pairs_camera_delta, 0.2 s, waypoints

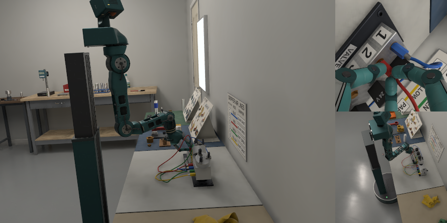R 131 213 1736, 74 54 39, 58 -82 4, 9, tips 0 -17 152, 9 5 149, -10 6 149. Base. Camera 646, -6 -98 -20

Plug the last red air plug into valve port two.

position x=+0 y=+14 z=+3 rotation rx=-0.3 ry=-0.2 rz=+0.9 grip=-9 thumb thumb_x=+0 thumb_y=+0 thumb_z=+0 index index_x=-12 index_y=-8 index_z=-8 middle middle_x=+13 middle_y=-8 middle_z=-8 | base forward=+0 left=+0 turn_left=+0.0
